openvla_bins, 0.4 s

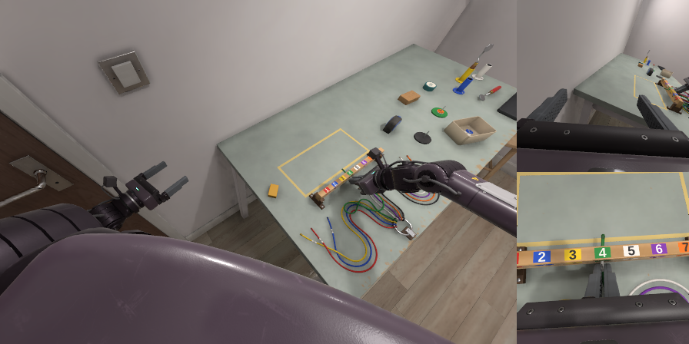R 349 31 739, -23 7 97, 81 -54 23, 3. L -271 2 639, 63 -59 51, 77 39 -50, 110. Base. Camera 1484, 0 -54 -84

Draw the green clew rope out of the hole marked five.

128 128 128 128 128 128 61 128 128 128 128 128 128 255 128 128 128
